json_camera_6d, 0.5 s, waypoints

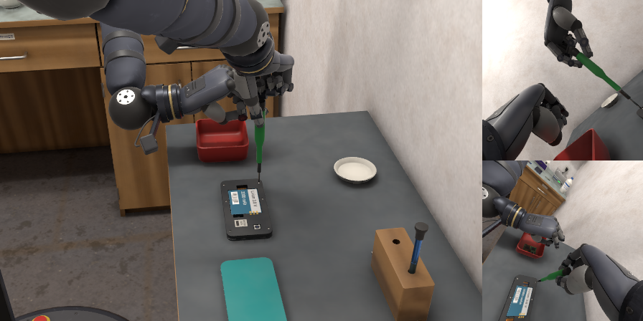R 28 -68 951, 13 80 58, 20 -60 78, 0, tips 14 38 124, 17 62 125, 7 45 62, -10 43 56, -21 39 53. L 34 -86 1080, 86 32 40, -50 67 54, 0, tips 21 -44 81, 17 -48 124, 6 -44 74, -10 -40 66, -23 -38 60. Base. Camera 1489, -1 -83 -56
{"right": {"position": [0.028, -0.068, 0.951], "rotation": [-0.972, -0.019, 0.235, 0.200, -0.598, 0.777], "gripper": 0.000, "thumb": [0.014, 0.038, 0.124], "index": [0.017, 0.062, 0.125], "middle": [0.007, 0.045, 0.062], "ring": [-0.010, 0.043, 0.056], "little": [-0.021, 0.039, 0.053]}, "left": {"position": [0.034, -0.086, 1.080], "rotation": [0.099, 0.670, -0.735, -0.505, 0.671, 0.543], "gripper": 0.000, "thumb": [0.021, -0.044, 0.081], "index": [0.017, -0.048, 0.124], "middle": [0.006, -0.044, 0.074], "ring": [-0.010, -0.040, 0.066], "little": [-0.023, -0.038, 0.060]}, "base": [0.000, 0.000, 0.000]}

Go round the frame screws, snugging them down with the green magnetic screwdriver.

{"right": {"position": [0.028, -0.069, 0.950], "rotation": [-0.972, -0.020, 0.235, 0.200, -0.598, 0.777], "gripper": 0.000, "thumb": [0.018, 0.059, 0.116], "index": [0.019, 0.042, 0.117], "middle": [0.007, 0.045, 0.062], "ring": [-0.011, 0.042, 0.056], "little": [-0.021, 0.039, 0.054]}, "left": {"position": [0.034, -0.086, 1.080], "rotation": [0.099, 0.670, -0.735, -0.505, 0.671, 0.543], "gripper": 0.000, "thumb": [0.021, -0.044, 0.081], "index": [0.017, -0.048, 0.125], "middle": [0.006, -0.044, 0.075], "ring": [-0.010, -0.040, 0.066], "little": [-0.023, -0.038, 0.060]}, "base": [0.000, 0.000, 0.000]}
